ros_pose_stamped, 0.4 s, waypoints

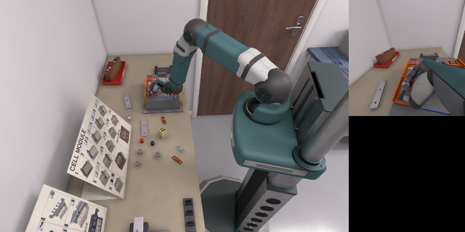R 621 -330 97, 75 15 -65, 18 -98 -3, 0, tips 17 36 106, 18 57 108, 7 45 63. Base. Camera 244 579 936, 16 -65 -74, -97 -22 -1
pose: {position: {x: 0.6208, y: -0.3303, z: 0.0975}, orientation: {x: -0.904, y: -0.075, z: -0.417, w: 0.050}}
gripper: {position: 0.0002}
thumb: {thumb_x: 0.0174, thumb_y: 0.0356, thumb_z: 0.1058}
index: {index_x: 0.0185, index_y: 0.0567, index_z: 0.1079}
middle: {middle_x: 0.0066, middle_y: 0.0450, middle_z: 0.0629}
base: {forward: 0.0000, left: 0.0000, turn_left: 0.000}

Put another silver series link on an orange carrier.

pose: {position: {x: 0.6206, y: -0.3304, z: 0.0925}, orientation: {x: -0.904, y: -0.076, z: -0.417, w: 0.050}}
gripper: {position: 0.0000}
thumb: {thumb_x: 0.0184, thumb_y: 0.0396, thumb_z: 0.1048}
index: {index_x: 0.0190, index_y: 0.0518, index_z: 0.1055}
middle: {middle_x: 0.0067, middle_y: 0.0450, middle_z: 0.0629}
base: {forward: 0.0001, left: 0.0000, turn_left: 0.000}
